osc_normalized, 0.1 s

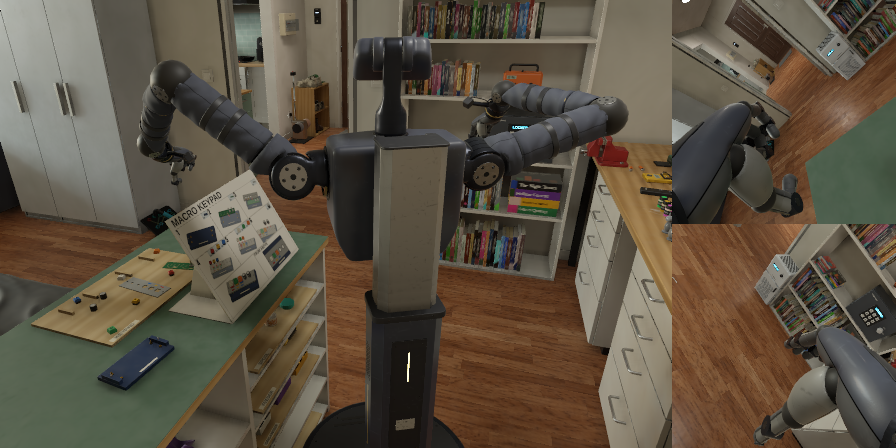R 461 -401 289, 0 0 -100, 100 0 0, 96, tips 15 -12 123, 21 106 124, 4 106 125, -13 107 122, -28 104 102. L 511 548 238, 38 6 -92, -84 44 -32, 30, tips 15 -16 107, 16 -78 107, 6 -44 74, -10 -40 66, -21 -39 60. Base. Camera -983 264 714, 90 -12 -41, -14 -99 -2

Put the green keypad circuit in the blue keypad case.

[0.000, 0.000, 0.000, 0.000, 0.000, 0.000, -1.00, 0.000, 0.000, 0.000, 0.000, 0.000, 0.000, 0.000, 0.000, 0.000, 0.000, 0.000, 0.000, 0.000, 0.000, 0.000, -0.100, 0.060, -0.088, -0.016, 0.084, 0.028, 0.36, 0.000, 0.000, 0.000, 0.000, 0.000, 0.000, 0.000, 0.000, 0.000, 0.000, 0.000, 0.000, 0.000, 0.000, 0.000, 0.000, 0.000, 0.000]
